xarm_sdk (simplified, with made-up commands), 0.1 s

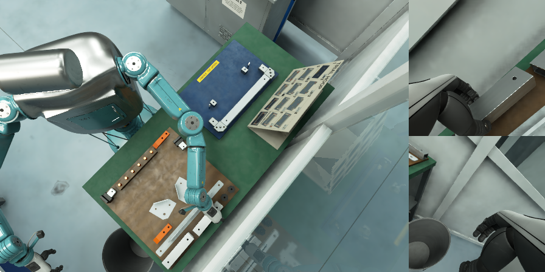R 642 -359 106, 0 0 -100, 99 12 0, 53, tips 15 13 125, 21 81 125, 4 80 126. L 706 316 49, 0 0 -100, -88 -47 0, 34, tips 15 -22 124, 21 -71 125, 4 -72 125. Base. Camera 605 315 1201, -21 8 -97, 36 93 0
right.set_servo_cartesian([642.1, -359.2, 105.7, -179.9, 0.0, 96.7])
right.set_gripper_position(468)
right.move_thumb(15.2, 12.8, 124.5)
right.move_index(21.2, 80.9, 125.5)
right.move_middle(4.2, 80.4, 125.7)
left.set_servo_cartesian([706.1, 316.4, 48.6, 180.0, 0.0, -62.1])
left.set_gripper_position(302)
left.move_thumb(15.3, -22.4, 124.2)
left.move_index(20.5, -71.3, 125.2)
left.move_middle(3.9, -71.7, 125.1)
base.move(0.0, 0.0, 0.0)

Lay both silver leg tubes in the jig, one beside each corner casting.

right.set_servo_cartesian([648.7, -361.4, 105.7, -180.1, 0.1, 94.7])
right.set_gripper_position(472)
right.move_thumb(15.3, 12.5, 124.5)
right.move_index(20.9, 81.5, 125.5)
right.move_middle(4.2, 79.6, 125.7)
left.set_servo_cartesian([681.5, 335.2, 88.1, 179.9, 0.1, -58.6])
left.set_gripper_position(170)
left.move_thumb(17.4, -48.6, 116.0)
left.move_index(20.1, -52.9, 120.2)
left.move_middle(4.3, -61.5, 122.3)
base.move(-0.3, 0.1, 0.0)
